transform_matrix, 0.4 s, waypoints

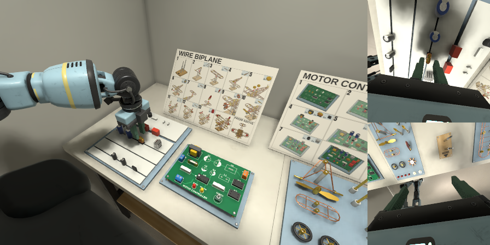R 413 -384 324, 0 0 -100, 0 -100 0, 110. L 462 415 51, 1 0 -100, 100 1 1, 23. Base. Head 31 41. Camera 173 44 491, 64 39 -66, 52 -85 0
right matrix: 1.000 0.001 0.002 0.413 0.001 -1.000 0.001 -0.384 0.002 -0.001 -1.000 0.324; gripper: 0.110
left matrix: -0.015 1.000 0.007 0.462 1.000 0.015 -0.003 0.415 -0.003 0.007 -1.000 0.051; gripper: 0.023
base: 0.000 0.000 0.000
head: 0.548 0.720

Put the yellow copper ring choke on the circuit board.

left matrix: -0.014 1.000 0.004 0.462 1.000 0.014 -0.003 0.414 -0.003 0.004 -1.000 0.025
